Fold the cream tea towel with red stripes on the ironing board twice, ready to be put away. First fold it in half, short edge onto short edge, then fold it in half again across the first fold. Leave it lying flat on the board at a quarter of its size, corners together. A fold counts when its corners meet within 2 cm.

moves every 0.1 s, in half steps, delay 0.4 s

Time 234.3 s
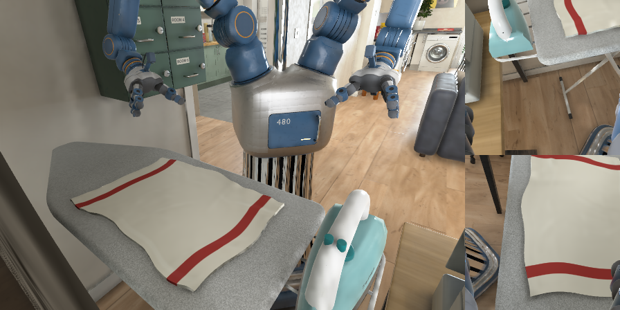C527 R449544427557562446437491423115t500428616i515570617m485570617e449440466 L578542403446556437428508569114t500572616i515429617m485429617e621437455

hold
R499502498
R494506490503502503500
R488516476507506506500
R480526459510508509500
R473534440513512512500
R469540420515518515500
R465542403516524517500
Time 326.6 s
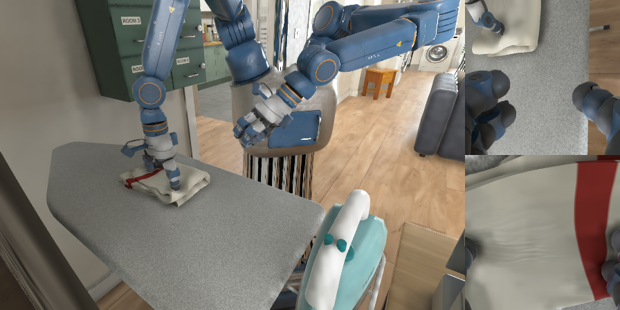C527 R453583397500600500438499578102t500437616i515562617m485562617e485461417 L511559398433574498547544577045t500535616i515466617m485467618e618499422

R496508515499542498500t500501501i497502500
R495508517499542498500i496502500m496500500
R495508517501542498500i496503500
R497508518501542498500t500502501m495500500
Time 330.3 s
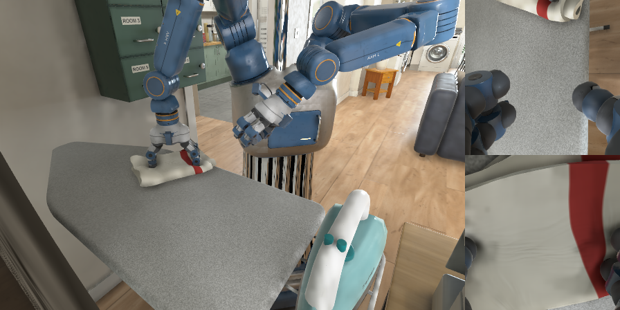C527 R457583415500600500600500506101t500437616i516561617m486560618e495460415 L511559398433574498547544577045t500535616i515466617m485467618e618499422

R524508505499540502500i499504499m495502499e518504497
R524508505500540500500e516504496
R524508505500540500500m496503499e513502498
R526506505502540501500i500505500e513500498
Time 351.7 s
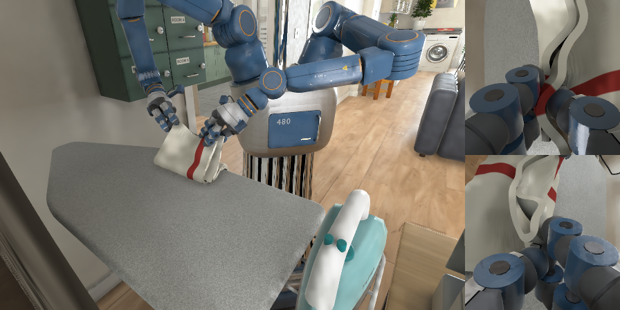C527 R451561435545556431467438428000t500499613i520508620m482500616e444462442 L483564411423562486543567560000t500509617i517492619m484490620e601515419

R476492468518500488500 L481492472511490497500
R476494468518502488500 L479494471511488497500
R478496469518502488500 L477494471514488496500
R478500467518500488500 L477498471513488498500
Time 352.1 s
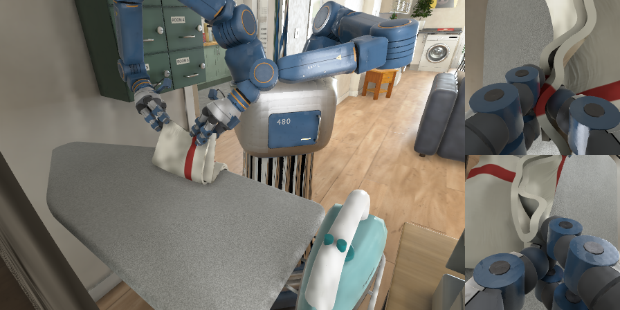C527 R446558428550561439463452421000t500499613i520508619m482500616e450457440 L479561406426565486540560569000t500509617i517493619m484490620e595510418

R476504466518500488500 L479502471511488497500
R476506468518502487500 L479508471513490498500
R475508470518502487500 L479506471513490498500
R478512469518502488500 L479510473513488499500
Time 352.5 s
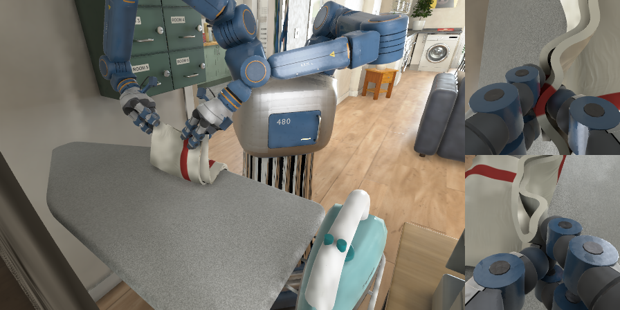C527 R441558421555565448459467415000t500499613i520507619m482500616e452458436 L474560399428568486535552578000t500509617i518493619m484490620e588508418

R478518469518502488500 L479514473513488499500
R479520471518502488500 L481518472513488499500
R477522471518502488500 L480518474513488499500
R479524471516502486500 L482520476513488499500
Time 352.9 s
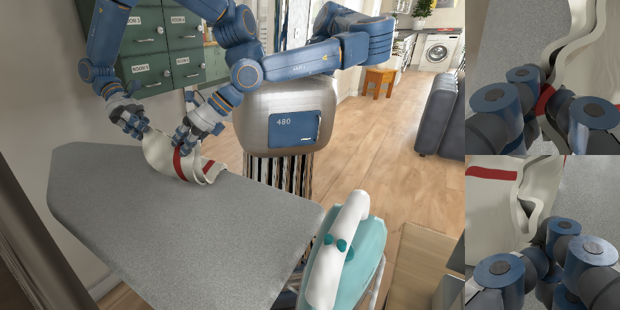C527 R436559413561566457456483412000t500499613i520507619m482500616e452464432 L469562393431571487529544585000t500509617i518493619m484490620e581509418

R480528474516502486500 L482522476513488499500
R482530476518502488500 L483524479512488501500
R482530476518502488500 L483524479512488501500
R480538474521502485500 L482530476514486502500
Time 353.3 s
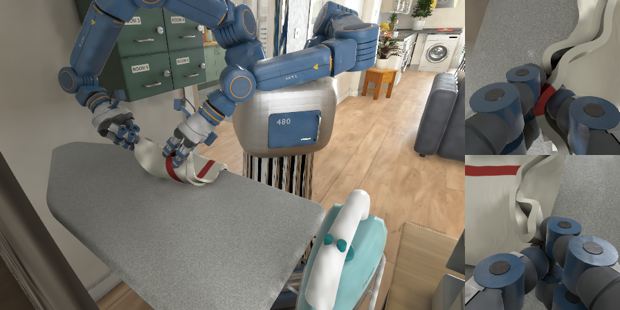C527 R431564407567565465454500411000t500499613i520507619m482500616e450475428 L465566387432572488521535591000t500509617i518493619m484490620e573513420

R477550471524504482500 L480538474518482501500e448518523
R485538479518504487500 L485528481514486502500t500483488m501514492e460510518
R494514492 L494512492e482500505
R502498501500500500500 Le498498499
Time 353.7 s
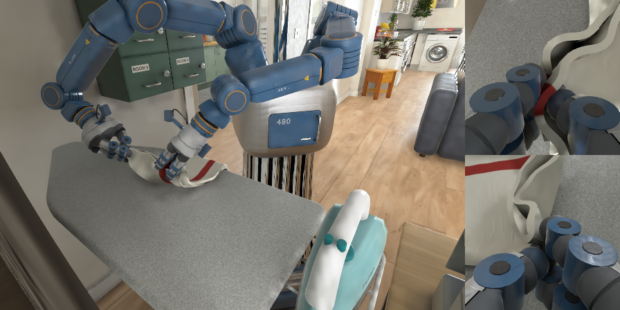C527 R427572401573563474454518413000t500499613i521507619m482500616e447490427 L462572381432573489512525596000t500509617i518493619m484490620e565518423

hold
hold
hold
hold
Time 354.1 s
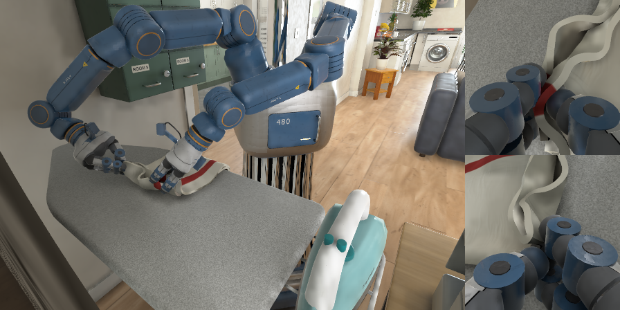C527 R425577398577561478454528416000t500499613i521506619m482500616e444500429 L460576379432573490506519598000t500509617i519494619m484490620e560519425

hold
hold
hold
R495512495 L497510495
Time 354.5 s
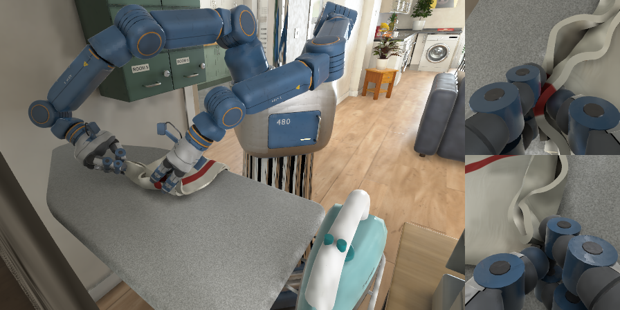C527 R425577398576561478454528416000t500499613i521506619m482500616e444499429 L460576379432573490506519598000t500509617i519494619m483490620e560519425

R490522491 L496520491e476506512
R488524490 L494522490
R488520492 L496518491
R495512496 L499512496
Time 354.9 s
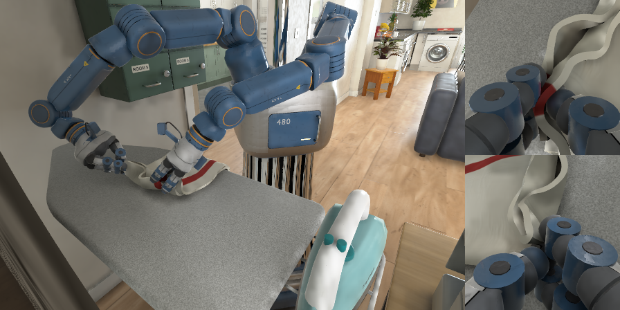C527 R425578398576561478454528416000t500499613i521506619m482500616e444501429 L460577378432573490506519598000t500509617i519494619m483490620e559519426

hold
hold
hold
hold
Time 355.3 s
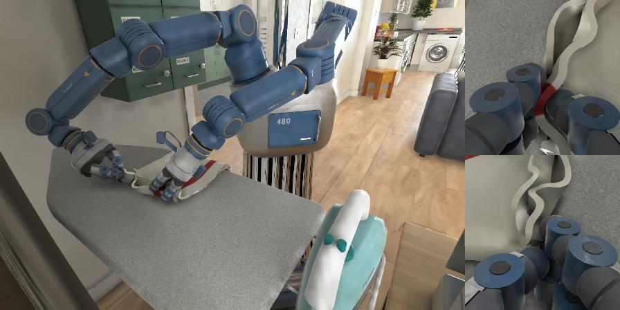C527 R423582396577561478454528416000t500499613i521506619m482500616e442508432 L459581376432573490506519598000t500509617i519494619m483490620e554521428

R496500499 L497500497498496499500
R494500498 L495500495496492501500
R497500497 L493502494496492501500
R497500497 L495502495496492501500
L497500495
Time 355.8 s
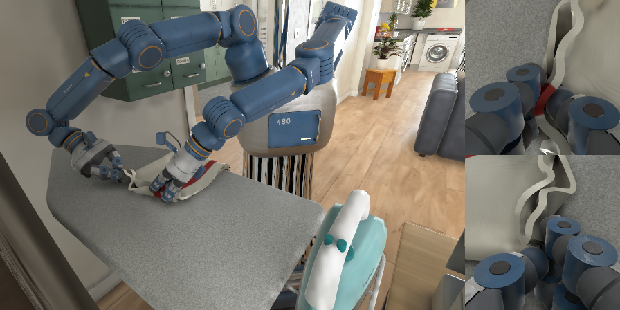C527 R422582396576561478454528416000t500499613i521506619m482500616e442508432 L459581376433573489505520598000t500509617i519494619m483490620e554521428

hold
hold
hold
hold
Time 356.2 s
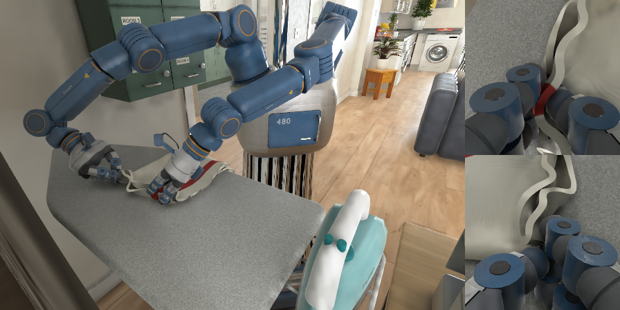C527 R422582395576561478454528416000t500499613i521506619m482500616e441509433 L458581375433572483499522597000t500509617i519494619m483490620e554520428

R500498500t500507495i495490495m502497498 L500498500t500486490i497509496m501512494
R500496500t500493502i495504501m502510504 L500496500t500500497i497495501m501499499
R500492500t500476505i495522502m502528505 L498492499t500518500i496477501m501481499
R499490498t500460504i494534499m502538502 L497490497t500530500i496469500m502473498
R497482497t500466501i496533496m503533499 L497482497t500530499i497470497m502470496
R496474499t500477499i498523497 L498472499t500519498m501480497
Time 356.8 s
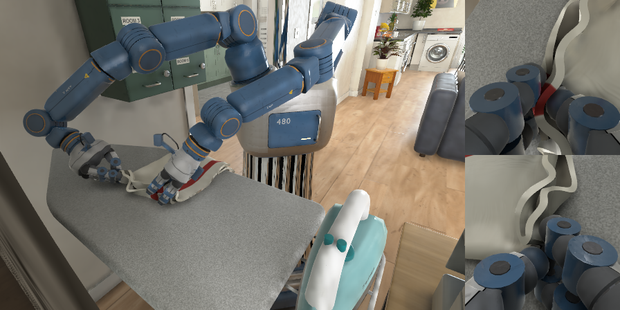C527 R422582395576561478454528416000t500499613i521506619m481501616e441509433 L458581375433572483499522597000t500509617i519493619m483490621e554520428

R501458502t500488498m501514498 L501458502t500510498i500487498m500487498
R507442506t500494499 L506444508
R514434516 L512434516
R520434526i500501500 L518432524e546444471
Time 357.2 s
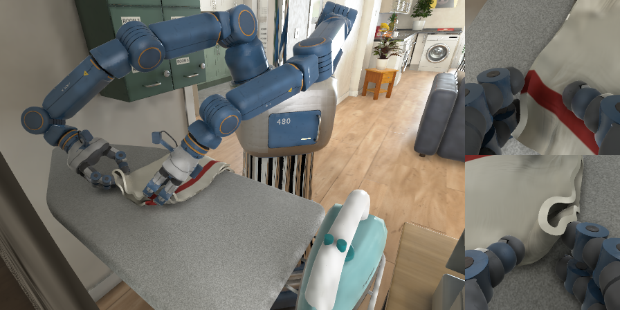C527 R421579395576561478454528416043t500466618i515532618m484530619e441506432 L457578374433572483499523597044t500535617i515469619m485469619e554518428

R524440532 L524440532e551446475
R524452534 L526454534e547448482
R515472521 L516472523501500498500e526466491
R504490507
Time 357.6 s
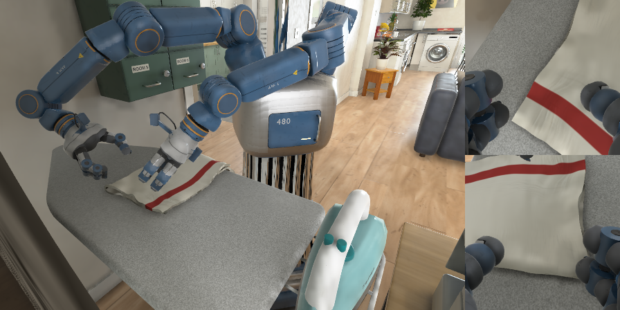C527 R423567397576561478454527416060t500458616i515540618m485540618e445491429 L459566376433572483499523597059t500542616i515460618m485460618e562507422

hold
hold
hold
hold
